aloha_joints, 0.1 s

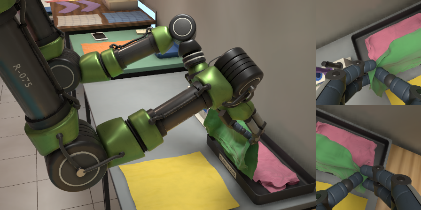R joints -6 11 103 33 -96 66, 619 -112 166, 57 0 -82, 39 -88 27, 0, tips 0 -16 143, 12 -4 144, -12 -3 145. L joints -10 12 101 31 -94 69, 621 81 164, 57 1 -82, -39 -88 -27, 0, tips 0 17 143, 12 3 145, -12 2 145. Torso joints 683. Base. Camera 186 -758 634, 25 85 -46, 96 -28 0
[-0.178, 0.215, 1.768, 0.547, -1.633, 1.199, 0.00, 0.000, 0.017, 0.143, 0.012, 0.003, 0.145, -0.012, 0.002, 0.145, -0.105, 0.199, 1.792, 0.580, -1.672, 1.151, 0.00, 0.000, -0.016, 0.143, 0.012, -0.004, 0.144, -0.012, -0.003, 0.145, 0.683, 0.000, 0.000, 0.000]

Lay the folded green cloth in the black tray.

[-0.181, 0.247, 1.682, 0.551, -1.598, 1.172, 0.00, 0.000, 0.010, 0.140, 0.012, 0.009, 0.141, -0.012, 0.008, 0.141, -0.093, 0.228, 1.713, 0.577, -1.648, 1.120, 0.00, 0.000, -0.009, 0.141, 0.012, -0.007, 0.142, -0.012, -0.009, 0.142, 0.683, 0.000, 0.000, 0.000]
